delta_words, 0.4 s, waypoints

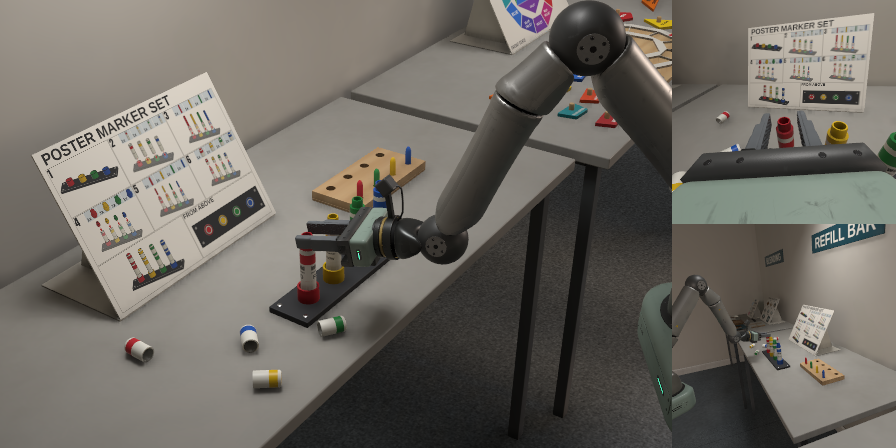R -53 795 1322, -92 17 36, 36 -1 93, 37. Base. Camera 1712, -1 51 86, 100 1 0

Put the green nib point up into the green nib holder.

R right 14 up 65 away 39 tipnear 3 cw 1 tipright 8 close 3 B500500500
